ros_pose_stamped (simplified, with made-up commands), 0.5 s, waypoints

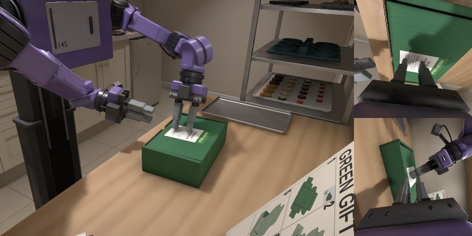R 438 -33 107, 91 35 -20, 21 2 98, 20. L 540 -10 90, 4 -34 -94, 99 11 0, 32. Base. Camera 868 -621 443, -45 79 -43, 86 51 4
right_pose: {position: {x: 0.4378, y: -0.0328, z: 0.1066}, orientation: {x: 0.455, y: 0.627, z: 0.529, w: 0.345}}
right_gripper: {position: 0.0203}
left_pose: {position: {x: 0.5402, y: -0.0097, z: 0.0899}, orientation: {x: 0.656, y: 0.734, z: -0.115, w: 0.132}}
left_gripper: {position: 0.0318}
base: {forward: 0.0000, left: 0.0000, turn_left: 0.000}

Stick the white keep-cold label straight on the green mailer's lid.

right_pose: {position: {x: 0.4386, y: -0.0330, z: 0.1063}, orientation: {x: 0.456, y: 0.627, z: 0.529, w: 0.345}}
left_pose: {position: {x: 0.5336, y: 0.0151, z: 0.1271}, orientation: {x: 0.649, y: 0.740, z: -0.116, w: 0.135}}
left_gripper: {position: 0.0315}
base: {forward: -0.0001, left: 0.0000, turn_left: 0.000}
